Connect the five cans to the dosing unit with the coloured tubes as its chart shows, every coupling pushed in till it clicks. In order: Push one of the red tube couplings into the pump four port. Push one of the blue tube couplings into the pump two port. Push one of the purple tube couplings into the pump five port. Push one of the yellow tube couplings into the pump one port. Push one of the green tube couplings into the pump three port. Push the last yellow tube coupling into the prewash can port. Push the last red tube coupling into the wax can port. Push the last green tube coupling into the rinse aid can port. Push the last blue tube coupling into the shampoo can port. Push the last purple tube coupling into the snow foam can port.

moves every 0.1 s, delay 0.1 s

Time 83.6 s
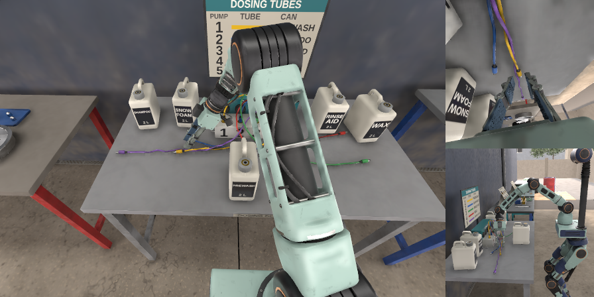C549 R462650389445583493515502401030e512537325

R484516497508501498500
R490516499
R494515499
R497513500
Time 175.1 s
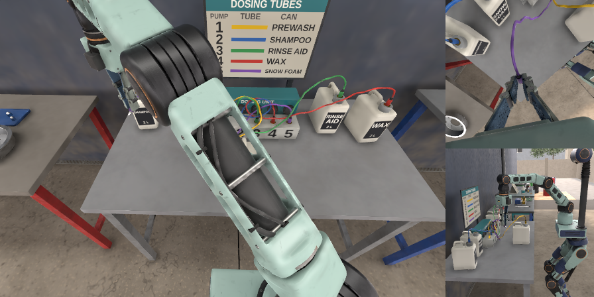C549 R431591375503600506587501451014e484527300

R525473497511485494500
R527476501511485495500
R530479505512485496500
R531488512512485497500
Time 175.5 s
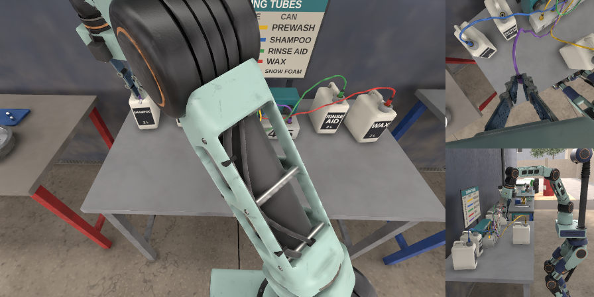C549 R441581374507597521595500469014e491517290

R530497520512486497500
R526503529512486498500
R521506534513486499500
R515508537514486500500
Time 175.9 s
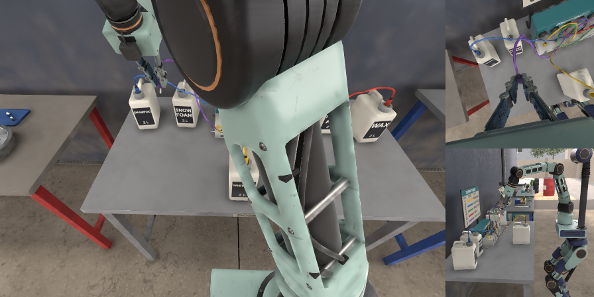C549 R453579382503592539600500491014e502509282

R511509539515486500500
R507510541515487501500
R504511542514487502500
R503514543515487503500
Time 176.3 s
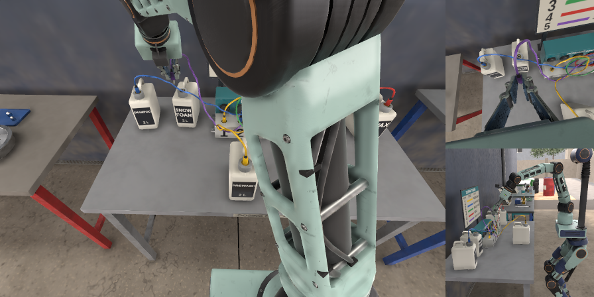C549 R459584401492580559599500514014e506508285

R502517543515487504500
R500522543514488504500
R498529543513489504500
R496537536510492504500
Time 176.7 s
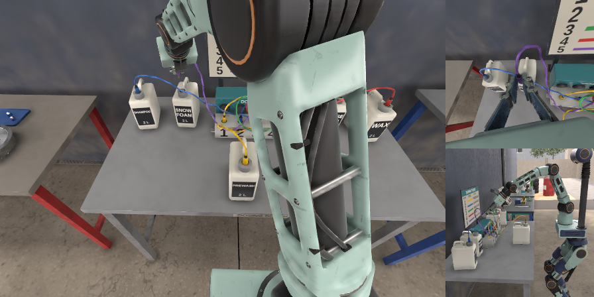C549 R460590417478568570595499530014e508511293

R495538526507494504500
R495532517
R496524511
R497513505
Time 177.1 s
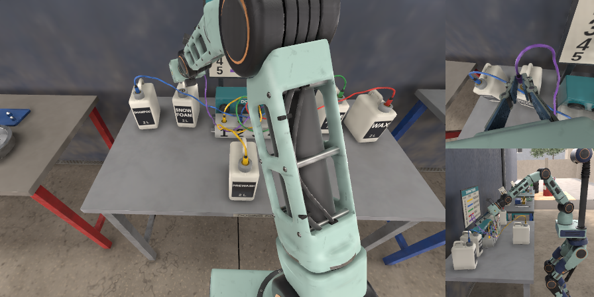C549 R458605429469559574592500539014e509519306

R499504502
hold
hold
R500505500
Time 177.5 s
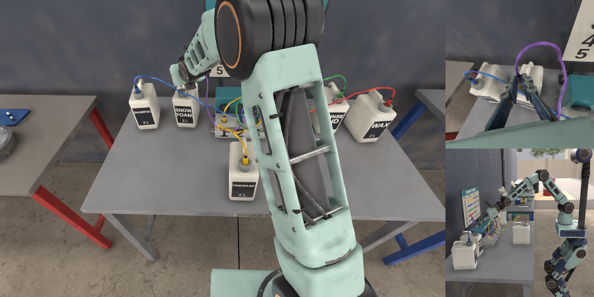C549 R458609431469559574592500538014e508521309

R501510500
R501511500501500500500
R500507500501500499500
R500506500
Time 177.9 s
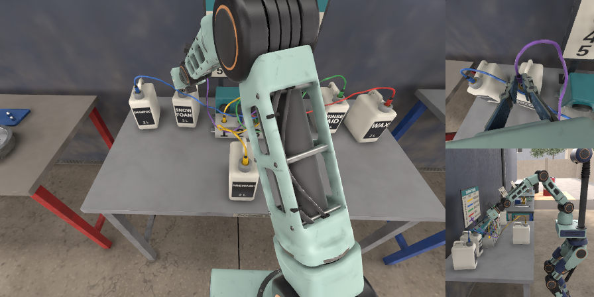C549 R458612431469559575592500538014e507522309

R500506500
R500508500
R500509500
R500512499
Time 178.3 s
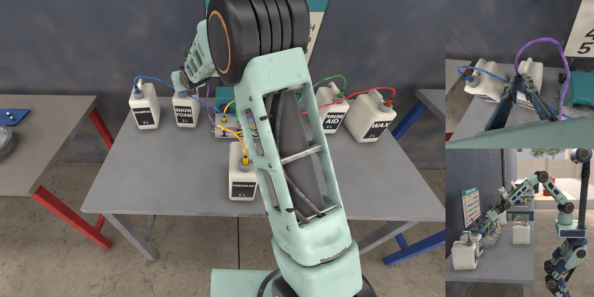C549 R458614431470559575592499538014e506523310

R500516499
R500518499
R501520498
R501520498
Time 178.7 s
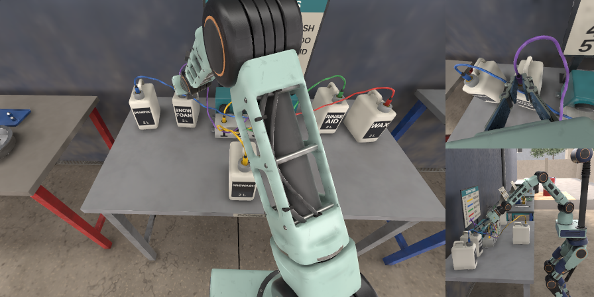C549 R458616431469557576592499538014e504524311

R500517498
R500509499
R500504499
R500501500
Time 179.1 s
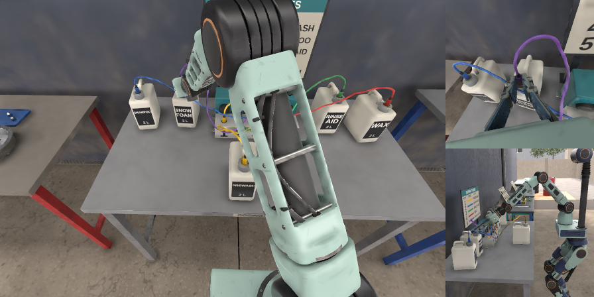C549 R458618431469557576592499538014e504525311

R500498500
hold
R500498500
hold
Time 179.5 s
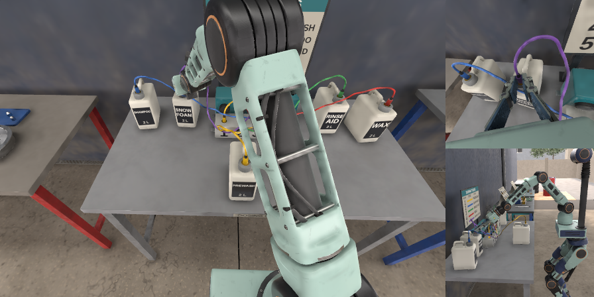C549 R458617431470559575592499538014e505524311

hold
R500498500500500500516
hold
hold
hold
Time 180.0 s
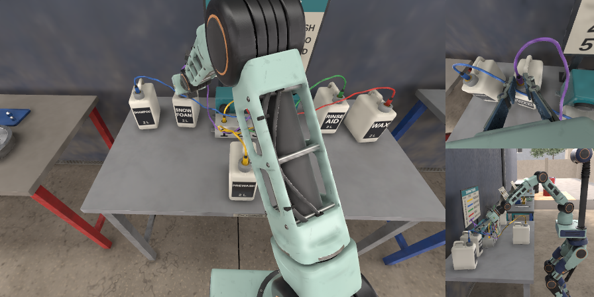C549 R458617431470559575592499538026e505524311

R502496494
R506488483
R509478471498500499500
R509474462493500497500
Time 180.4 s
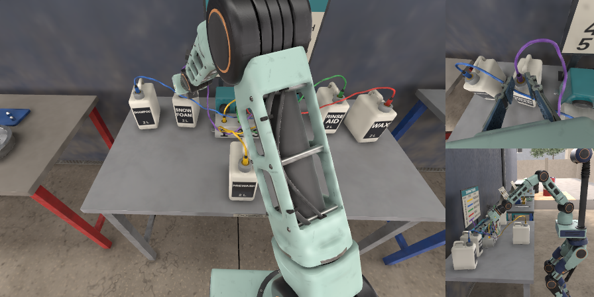C549 R459614427470559575592499538030e506521308

R505472456489500496540
R498476454487500495540
R493479454486501494540
R490482456487501495540
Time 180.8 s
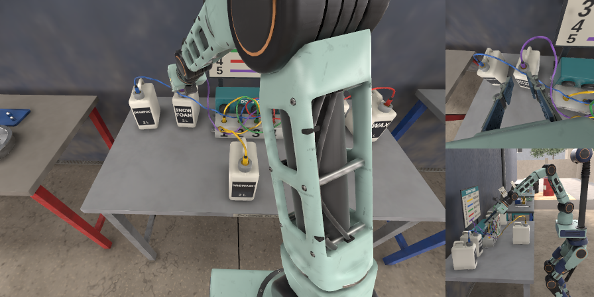C549 R461603410473570566592500539042e512510293

R491484461489500496540
R494490471493500497540
R496494483496500499540
R498498492498500499540
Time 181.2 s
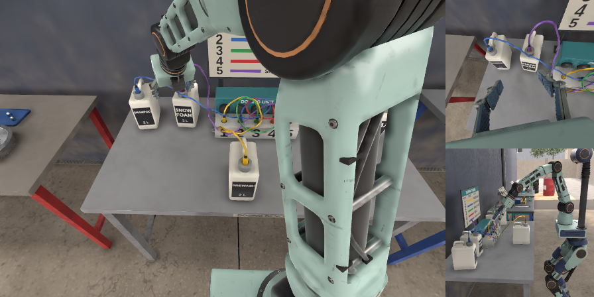C549 R457596393477580556592500538098e513506283

hold
R500501500500500500500
hold
hold
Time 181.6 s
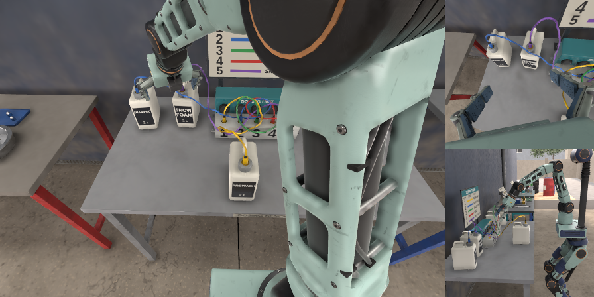C549 R457596391478581554592500538138e514505282

R500499501
hold
hold
hold
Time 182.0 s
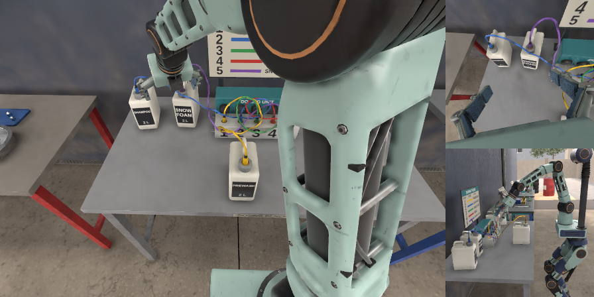C549 R457596391478581554592500538138e514505282

hold
hold
hold
hold
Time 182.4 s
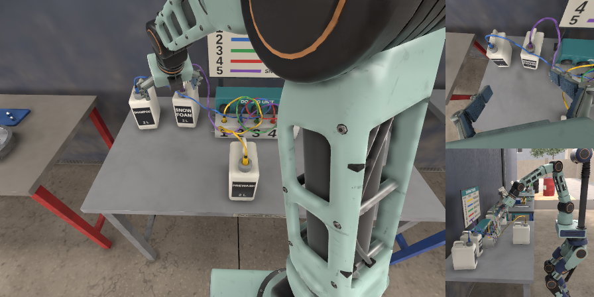C549 R457596391478581554592500538138e514505282

hold
hold
hold
hold
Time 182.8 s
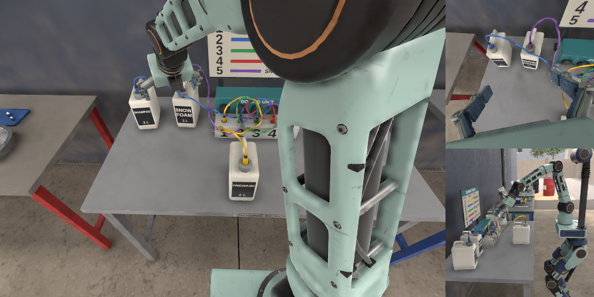C549 R457596391478581554592500538138e514505282

done
